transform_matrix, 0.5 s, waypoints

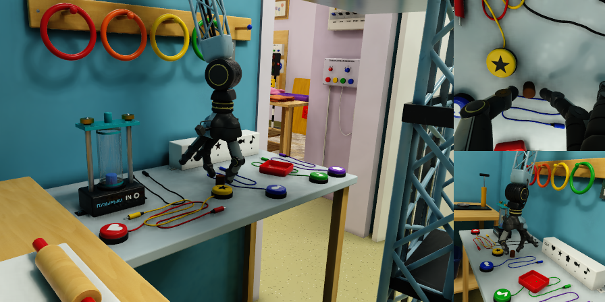R 468 50 41, 2 0 -100, 100 1 2, 41, tips 0 -33 176, 30 125 157, 0 30 178, -30 124 157. Camera -222 810 370, 64 -73 -25, -75 -66 3
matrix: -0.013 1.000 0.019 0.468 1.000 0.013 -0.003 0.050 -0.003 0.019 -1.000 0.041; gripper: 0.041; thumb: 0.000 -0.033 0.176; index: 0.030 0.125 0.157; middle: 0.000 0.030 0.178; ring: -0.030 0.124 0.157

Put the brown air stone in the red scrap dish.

matrix: -0.013 1.000 0.021 0.468 1.000 0.013 -0.002 0.050 -0.003 0.021 -1.000 0.038; gripper: 0.006; thumb: 0.000 -0.016 0.173; index: 0.030 0.120 0.161; middle: 0.000 0.008 0.174; ring: -0.030 0.120 0.160
